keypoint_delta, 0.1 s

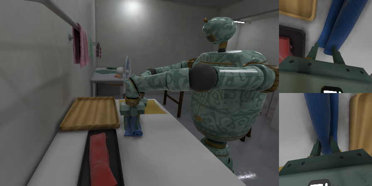R -14 363 811, -17 99 -5, -96 -17 -23, 29. L -20 345 645, 1 100 1, 97 -1 23, 44. Base. Camera 386, 1 26 97, 100 -6 0

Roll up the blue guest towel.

R501502500495499498504500500 L500500500 B500500500
